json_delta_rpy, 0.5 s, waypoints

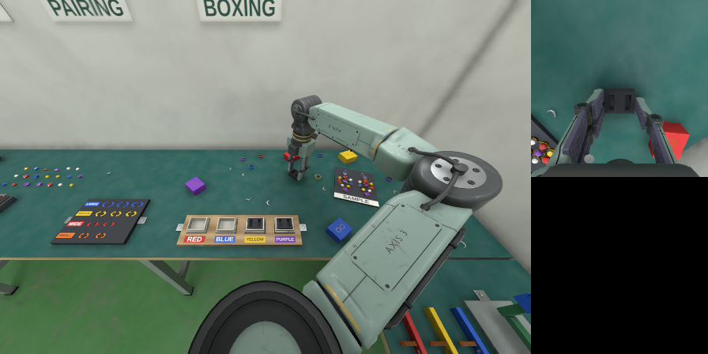R 747 -122 32, 0 0 -100, 73 68 0, 46. Base. Head 0 45. Camera 237 0 505, 71 0 -71, 0 -100 0

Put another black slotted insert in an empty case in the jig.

{"arm": {"position": {"x": -20.7, "y": 21.9, "z": 49.5}, "rotation": {"roll": 0.0, "pitch": -0.1, "yaw": 4.7}, "grip": 0.36}, "base": {"forward": -0.1, "left": 0.0, "turn_left": 0.0}}
